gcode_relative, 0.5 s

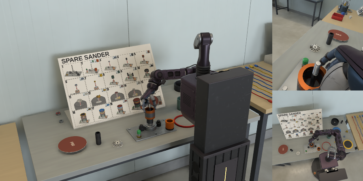R 310 150 126, -48 1 -88, 1 100 1, 33, tips 14 9 105, 13 71 105, 5 38 53, -8 35 47, -18 35 43. Base. Camera -1074 844 952, 83 -37 -42, -42 -91 -4

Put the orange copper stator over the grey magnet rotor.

G91 G1 X-0.1 Y-0.3 Z-38.3 A0.0 B0.0 C0.0 S17.6
